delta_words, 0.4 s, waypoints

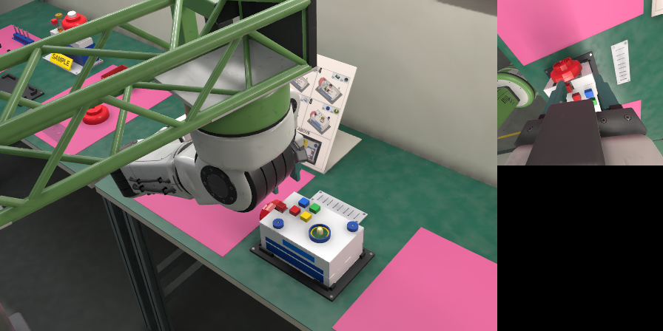R 8 924 1047, 1 100 -1, 80 0 61, 56. Base. Camera 1068, -5 64 77, 100 8 0

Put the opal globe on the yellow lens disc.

R left 29 down 9 away 23 cw 4 open 20 B500500500
